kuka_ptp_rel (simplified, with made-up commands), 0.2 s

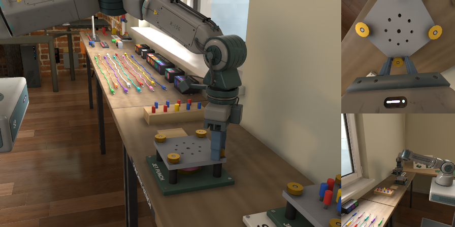R joints -11 74 -65 80 68 69 155, 620 -239 76, 0 0 -100, 59 81 0, 38. Torso joints 528. Base. Camera 327 -883 428, 25 90 -35, 96 -26 2

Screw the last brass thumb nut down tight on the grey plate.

PTP_REL {A1 -0.62, A2 -0.79, A3 -1.67, A4 0.44, A5 -0.08, A6 1.60, A7 -0.22}
GRIP(38.4)
SET_base({forward -0.1, left 0.0, turn_left 0.04})
